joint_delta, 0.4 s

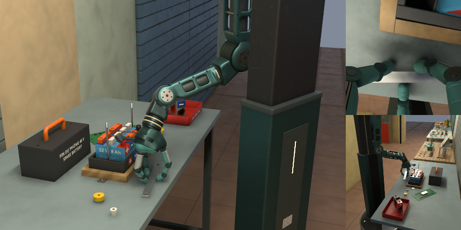R joints -72 -10 84 28 -41 135, 135 275 795, 0 0 -100, 18 -98 0, 36, tips 0 -25 152, 23 13 152, -23 13 152. Torso joints 841. Base. Camera -842 1039 1450, 71 -62 -35, -66 -75 0

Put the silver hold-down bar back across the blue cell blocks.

R500501497501502498476t500507498i491495497m509495497 B500500500
